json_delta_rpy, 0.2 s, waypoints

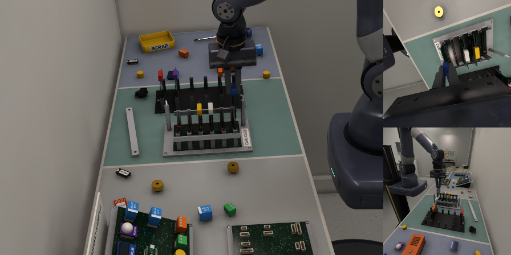R 403 -100 151, 0 0 -100, 100 8 0, 11. Base. Camera 379 1044 865, 10 -80 -59, -100 -7 -7

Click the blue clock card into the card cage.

{"arm": {"position": {"x": 0.4, "y": 0.2, "z": -4.8}, "grip": 0.00}, "base": {"forward": 0.0, "left": 0.1, "turn_left": 0.0}}
